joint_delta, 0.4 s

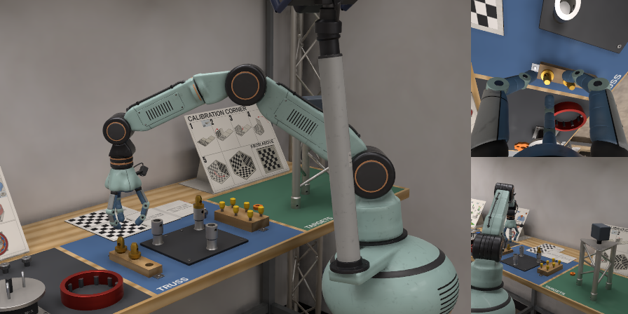R joints -35 42 66 -5 65 -124, 499 351 106, -1 -1 -100, -94 33 0, 48, tips 0 -32 147, 28 16 147, -28 16 146. Torso joints 270. Base. Camera -768 1410 698, 62 -74 -25, -77 -64 -1

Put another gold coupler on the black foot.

R488535473500489440501i500500500m500500500 B500500500
